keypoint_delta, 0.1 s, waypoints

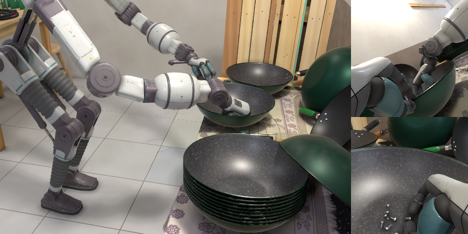R 281 793 1500, -2 90 44, 100 3 0, 7, tips 24 39 133, 26 78 135, 9 54 93. L 166 691 1680, 37 74 -56, -41 67 62, 0, tips 22 -55 151, 30 -72 154, 6 -73 154. Base. Camera 1347, 1 46 89, 100 -2 0

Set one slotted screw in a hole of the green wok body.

R501501500505500500491500500t500505500i501491500m500500500 L501500499499501501499501501t501486494i500516494m500506498 B500500500
